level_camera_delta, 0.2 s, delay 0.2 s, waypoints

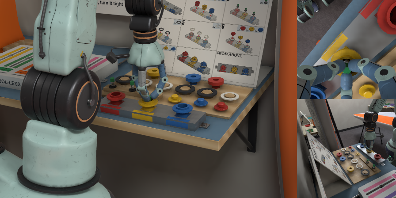R -24 520 1199, 0 100 0, 28 0 96, 8, tips 0 -11 146, 10 6 147, -12 7 146. Camera 1431, -2 41 91, 100 4 0

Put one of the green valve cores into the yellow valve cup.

R497486504500499500524t500486500i512507500m489507500
